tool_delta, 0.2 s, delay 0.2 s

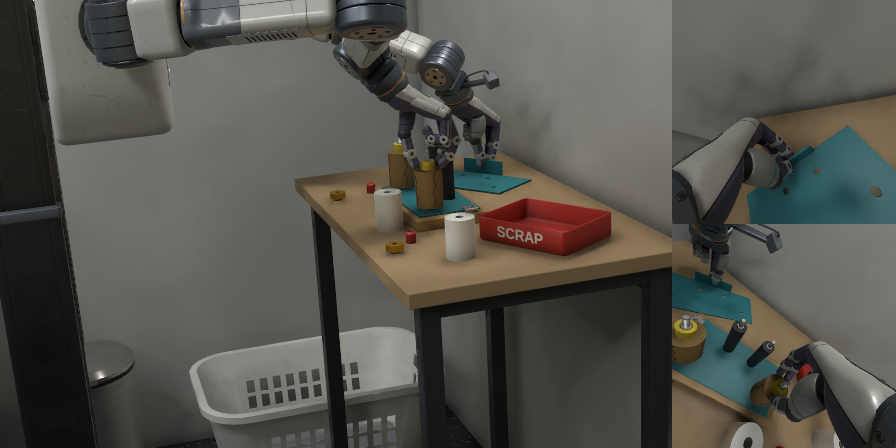R 122 430 1824, 0 100 -1, 97 0 23, 29, tips 15 25 125, 23 69 125, 6 69 125, -10 40 66, -21 39 59. L 250 513 2124, -5 100 -8, -70 -9 -71, 0, tips 17 -39 124, 24 -51 125, 6 -51 125, -10 -43 56, -22 -42 51. Base. Camera 540, -2 28 96, 100 8 0

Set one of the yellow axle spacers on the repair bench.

R499500500500501499492t500507500i500495500m500496500l500500500 L500500500500500501500t500468484i496517492m499513493r500500500l501500500 B500500500
